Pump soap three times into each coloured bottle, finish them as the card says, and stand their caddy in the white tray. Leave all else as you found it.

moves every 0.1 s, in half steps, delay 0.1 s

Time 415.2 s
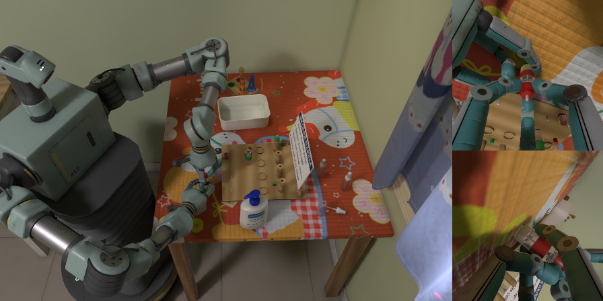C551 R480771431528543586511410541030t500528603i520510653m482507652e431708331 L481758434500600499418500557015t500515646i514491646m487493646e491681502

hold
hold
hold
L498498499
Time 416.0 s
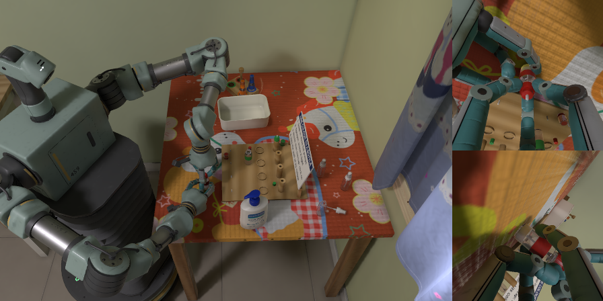C551 R480771431528542586511410541030t500528603i520510653m482507652e431708331 L481758434500600499418500557015t500515646i514492646m487493646e491681502

Lt500496498i496504498m505502498
L498498499502500499500t500501500i500499500m499500500
L496494499t500502500i501499500m499499500
L495488497502492499500t500503500i503499500m498498500
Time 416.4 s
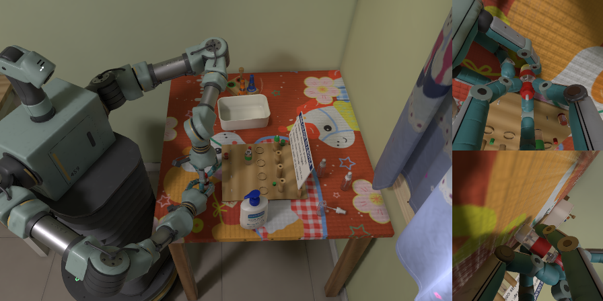C551 R480771431528543586511410541030t500528603i520510653m482507652e431708331 L481758434500600499418500557016t500516646i514492646m486493647e491681502

L495480497501454498500t500503500i504498500m497498500
L498474499499412498500t500503500
L498480499499382498500i501499500
L498488501500368500500m498499500
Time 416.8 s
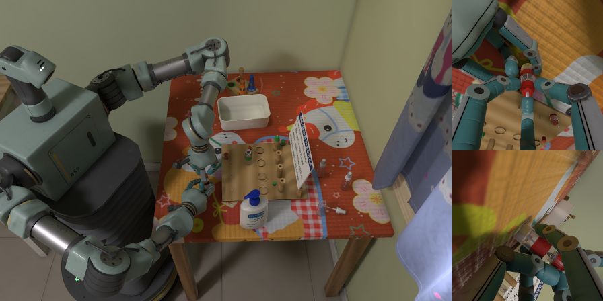C551 R480771431528543586511410541030t500529603i520509653m483507652e431708331 L481755434501600500404500529024t500520646i518490646m483490647e491681502

L498494499500364500500t500501500i500500501
L498498499500364500500
L498498499500364500500
L498498501500364500500
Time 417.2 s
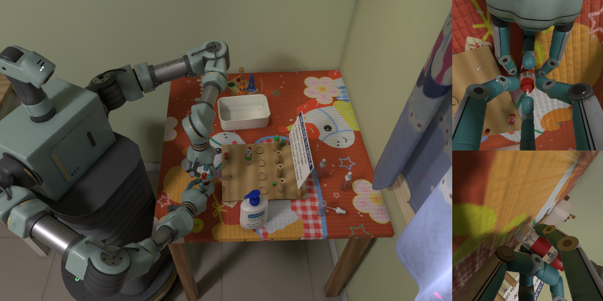C551 R480771431528543586511410541030t500529603i520509653m483507652e431708331 L481754434500600500407500462026t500521646i518489647m482490647e491685502

L498498501499364498500i501500500
L498498501499364498500
L498498499499364498500
L498498499500362500500
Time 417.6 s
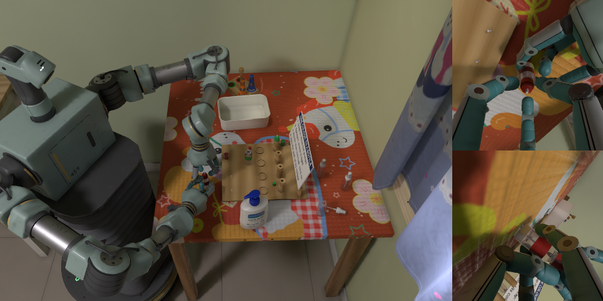C551 R480771431528543586511410541030t500529603i520509653m483507652e431708331 L481754434500600500462500407026t500521646i518489647m481490647e491689503

L498498499500362500500
L498496501500364500500
L498496501500364500500
L498498499500364500500
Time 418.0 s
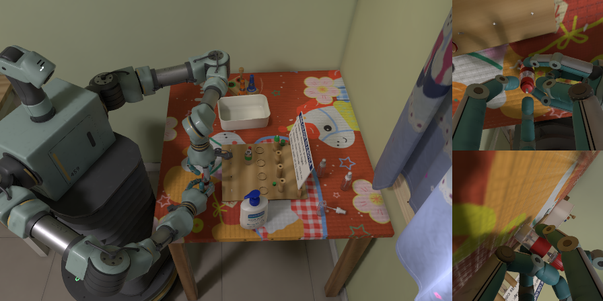C551 R480771431528543586511410541030t500529603i520509653m483507652e431708331 L481754434500600500541500409027t500521646i519489647m481490647e491694503

L498498499500364500500
L498498499500364500500
L498498499499364498500
L498498499502364499500
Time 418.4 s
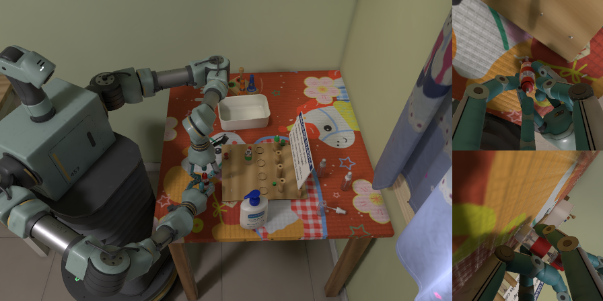C551 R480771431528543586511410541030t500529603i520509653m483507652e431708331 L481754434500600500597500475027t500521646i519489647m481490647e491701503

L498498499502364499500
L498498501500362500500
L498498501499362498500
L498500501499364498500
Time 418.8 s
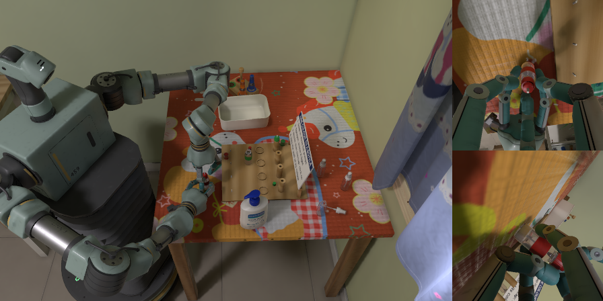C551 R480771431528543586511410541030t500529603i520509653m483507652e431708331 L481754434500600500590500543027t500521646i519489647m481490647e491705502

L498508499500364500500
L498518499500372500500
L498518499500408500500
L498510499500450500500
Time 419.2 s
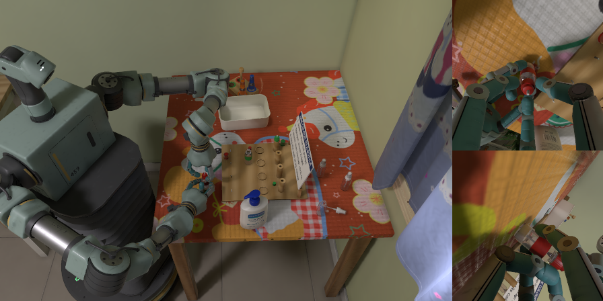C551 R480771431528543586511410541030t500529603i520509653m483507652e431708331 L481756434500600500525500597027t500521646i519489647m481489647e490714501

hold
hold
hold
hold
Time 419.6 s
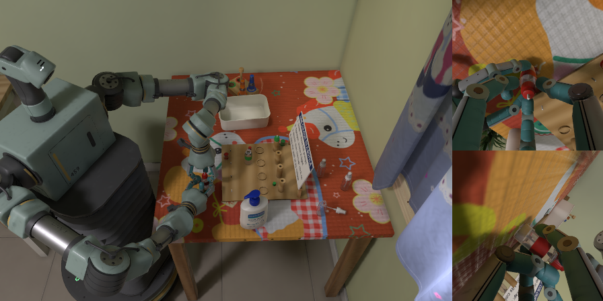C551 R480771431528543586511410541030t500529603i520509653m483507652e431708331 L481757434500600500511500599027t500521646i519489647m481489647e490715501

L498496501t500495500i495503500m505503500
hold
L498494501i495503500m505503500
L498496501t500499500i495503499m505503499
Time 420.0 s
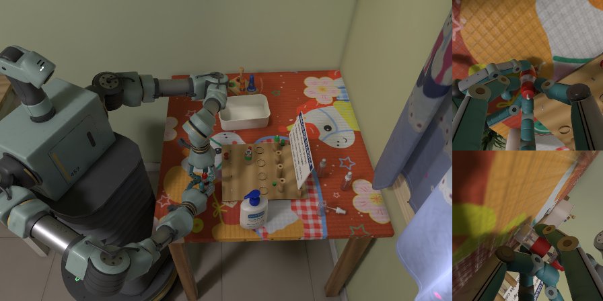C551 R480771431528543586511410541030t500529603i520509653m483507652e431708331 L481757434500600500512500599020t500518647i516491647m484491647e490715501

Lt500501500i495503500m501500500
L498498501500508500500t500496499i495503498m505503498
L498498501500542500500t500490496i489506494m512507494
L498498501500582500500t500488495i486508491m515508491
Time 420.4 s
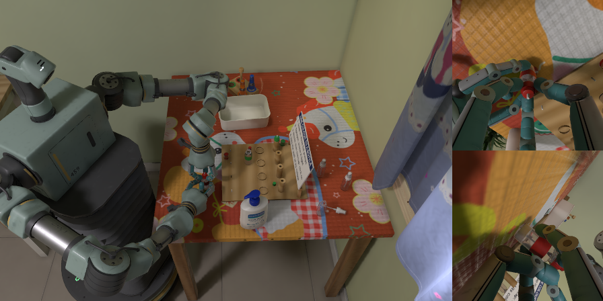C551 R480771431528543586511410541030t500529603i520509653m483507652e431708331 L481757434500600500513500599017t500518647i513492648m485492648e490715501

L498496501500612500500
L498496499500624500500i488509492
L498496499500628500500
L498496499500628500500m515506492
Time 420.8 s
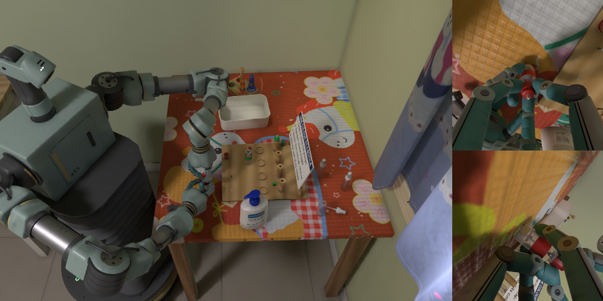C551 R480771431528543586511410541030t500529603i520509653m483507652e431708331 L481757434500600500563500578014t500516647i512492647m486493647e490710502

L498496499500628500500
L498496499500628500500t500489495i487510492m516506492
L498496501500628500500t500489494i487510491
L498496501500628500500t500488494i486510491
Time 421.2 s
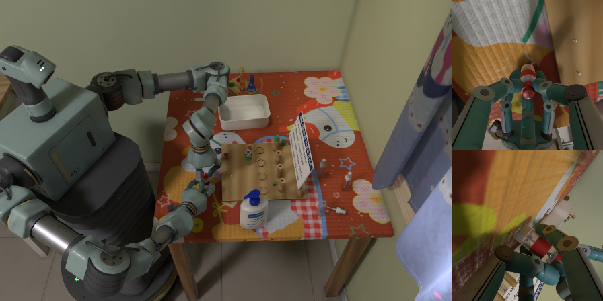C551 R480771431528543586511410541030t500529603i520509653m483507652e431708331 L481757434500600500600500505014t500516647i512492647m487493646e491703503

L498496501500628500500m516507491
L498496499500630500500
L498496499500630500500
L498496499500630500500
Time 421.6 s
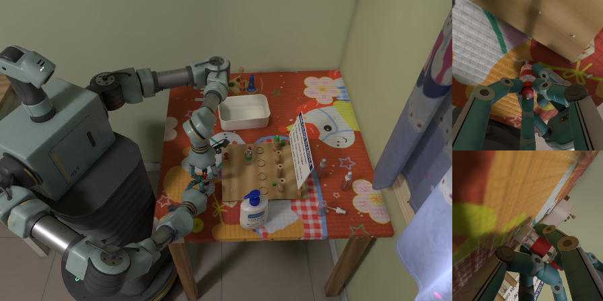C551 R480771431528543586511410541030t500529603i520509653m483507652e431708331 L481758434500600500576500435014t500516646i513492647m487493647e491698503

L498496499500628500500
L498498499500628500500
L498500499500628500500
L498502501500628500500
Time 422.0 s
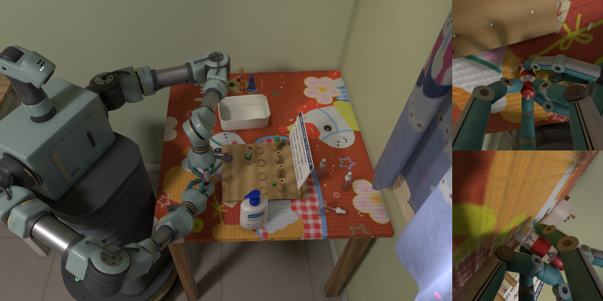C551 R480771431528543586511410541030t500529603i520509653m483507652e431708331 L481758434500600500520500402014t500516646i513492647m487493646e491695503

L498504501500630500500i485512490m517507491
L498506499500628500500
L498506499501616502500t500487493i484513489m518508489
L496506499501600502500t500486493i484514489m520507489
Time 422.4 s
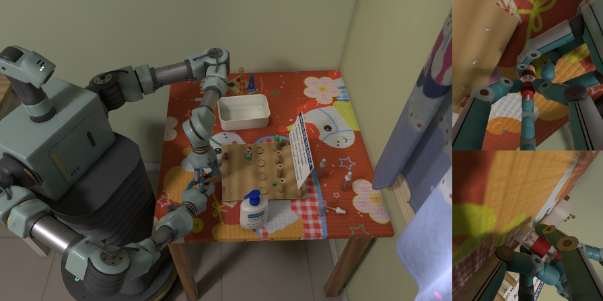C551 R480771431528543586511410541030t500529603i520509653m483506651e431708331 L481758434501600500440500420014t500515646i512491646m487493646e491689503

L496506501500588500500i485515489e500480492
L496506501500578500500i486516490m522504489
L496506501502560499500
L496506501502542501500m523502489
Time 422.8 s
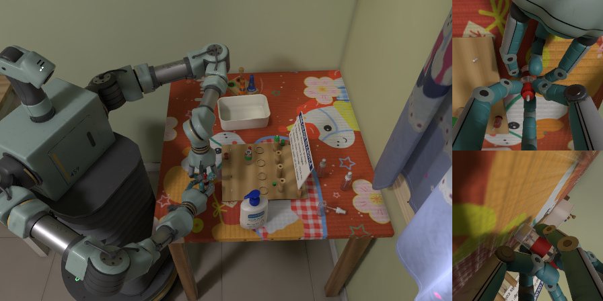C551 R480771431528543586511410541030t500529603i520510653m483506651e431708331 L481758434501600499411500455014t500515646i511491646m485496646e491686502

L498506501502530501500
L498504501500524500500i487517490m524501489
L498504501500522500500
L499504502500522500500m525500488
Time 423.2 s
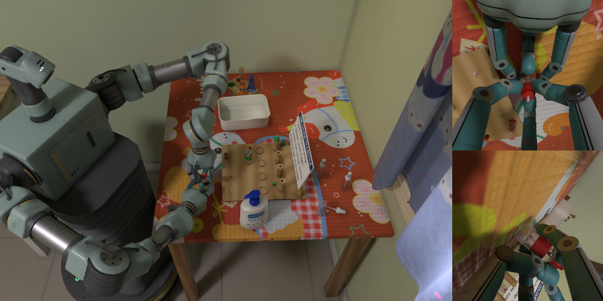C551 R480771431528543586511410542030t500529603i520510653m484505651e431708331 L481758434500600500403500475014t500515646i511491646m485495646e491685502

R498498499500500500500 L498498499500498500500
L498498499i487518489
R498498499
hold
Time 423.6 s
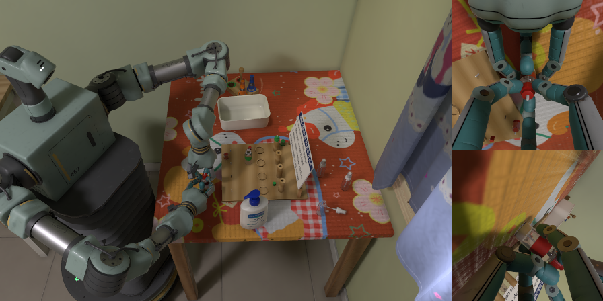C551 R480771431529543586511410541029t500529603i521511653m484504650e431708331 L481758434500600500402500478014t500515646i512491646m486494646e491685502

Li487516489m525500488
hold
hold
Lt500488494i484517488
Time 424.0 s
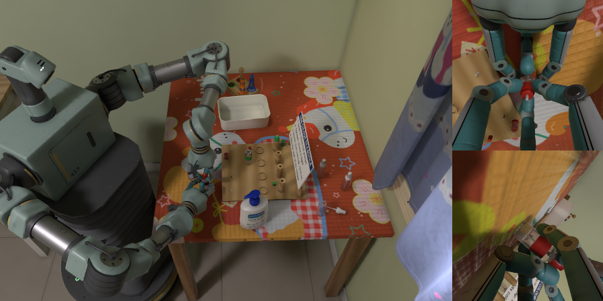C551 R480770431529543586511410541029t500529603i521511654m485503650e431708331 L481758434500600500403500477014t500514645i513492647m487493646e491685502

hold
hold
hold
hold
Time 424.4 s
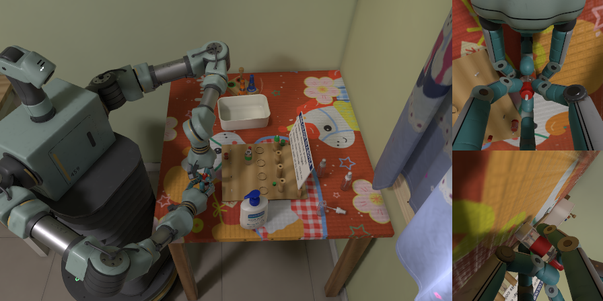C551 R480770431529543586511410541029t500529603i521511654m485503650e431708331 L481758434500600500403500477014t500514645i513492647m487492646e491685502

L498498501t500492496i489510493m514504493
L498496501t500498499i497503499m504500499
Lt500501500i501500500m499499500
L498494501t500502500i503499500m499498500
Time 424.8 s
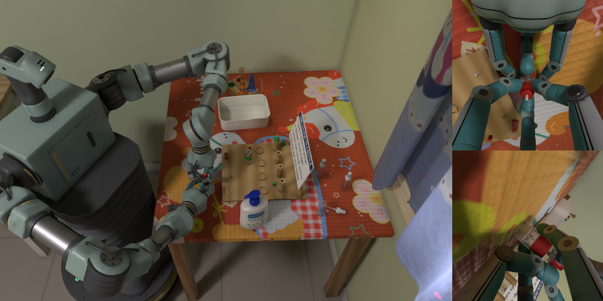C551 R480770431529543586511410541029t500529603i521510654m485503650e431708331 L481758434500600500403500477016t500515646i513490647m485493647e491684502

L498478501t500503500m499497500
L501458502
L509442510500504500500i501500500
L522440525500508500500m499499500
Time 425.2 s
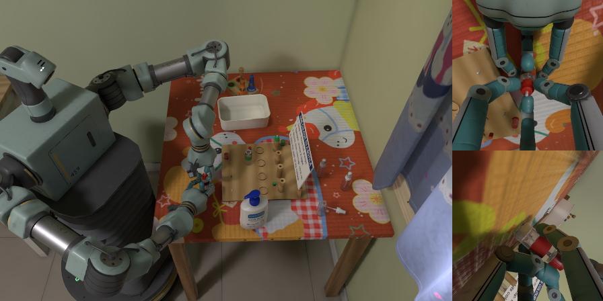C551 R480770431529543586511410541029t500529603i521510653m484503650e431708331 L481754434500600500403500477021t500518646i516490647m484491647e490682503

L549456552500512500500i501500500
L574474578500514500500t500501501i501500500m499500500
L592490597500514500500
L601498607502516499500
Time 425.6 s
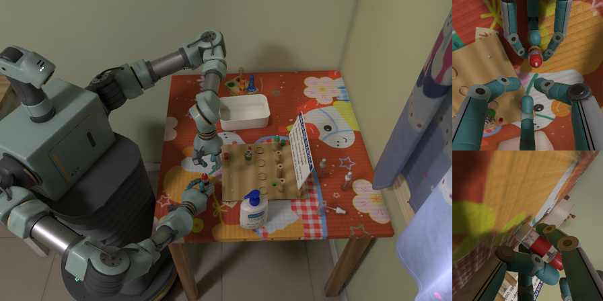C551 R480770431528543586511410541029t500529603i521510653m484503650e431708331 L488747442500600500401500483022t500519646i517490647m484490647e487679511

L604504608502516499500t500501500
L606508608502518499500
L603514607502518499500
L598522604501518498500
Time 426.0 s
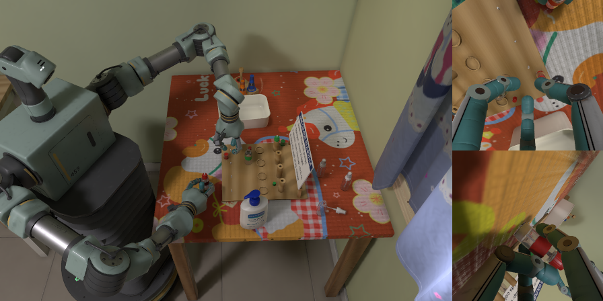C551 R480770431528543586511410541029t500529603i521510653m484504650e431708331 L506748460500600500400500492023t500520647i517490647m483490647e480681525

L577542581501516498500
L550562556501512498500
L525566528
L510556512
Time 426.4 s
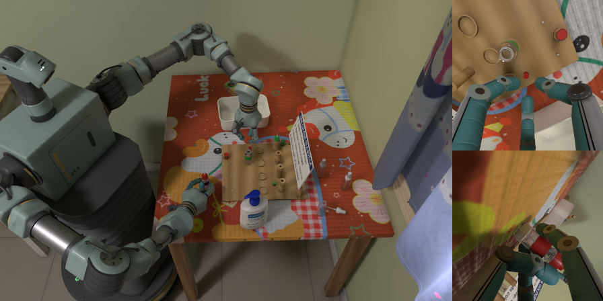C551 R480770431528543586511410541029t500529603i521510653m484504650e431708331 L521756476500600500400500502023t500520647i517490647m483490647e477686529

L501534502
L498514499500500500500
L498502499
hold
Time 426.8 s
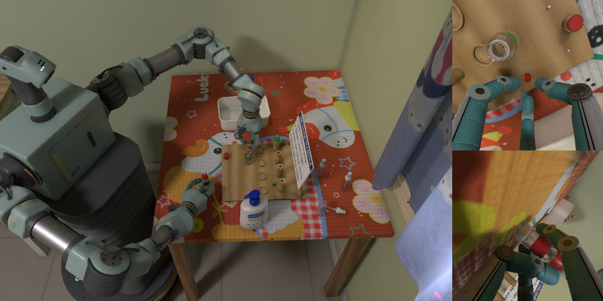C551 R480770431528543586511410541029t500529603i521510653m484504650e431708331 L522763476500600500400500502023t500520647i517490647m483490647e477688529

hold
L498516499
L496532499
L496542499
